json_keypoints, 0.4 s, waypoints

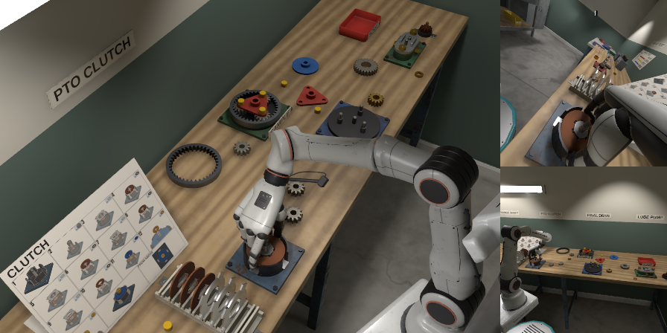R 473 227 57, -4 2 -100, -31 95 3, 67, tips 22 7 177, 21 128 179, 9 63 94, -14 59 84, -31 57 76. Base. Camera -159 778 1275, 53 -42 -73, -62 -78 0
{"arm": {"points": [477.7, 225.0, 176.6, 486.4, 185.6, 55.5, 459.5, 268.7, 58.0], "thumb": [21.8, 6.7, 177.0], "index": [20.9, 127.7, 178.6], "middle": [9.0, 63.0, 93.7], "ring": [-14.3, 58.9, 84.4], "little": [-30.6, 57.5, 75.9]}, "base": [0.0, 0.0, 0.000]}

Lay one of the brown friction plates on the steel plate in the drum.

{"arm": {"points": [477.4, 224.3, 164.4, 483.8, 192.3, 43.5, 461.6, 260.8, 45.6], "thumb": [22.1, 12.0, 177.3], "index": [21.0, 122.9, 179.1], "middle": [9.0, 63.1, 93.6], "ring": [-14.6, 59.3, 84.0], "little": [-29.9, 57.4, 75.8]}, "base": [0.0, -0.1, 0.000]}
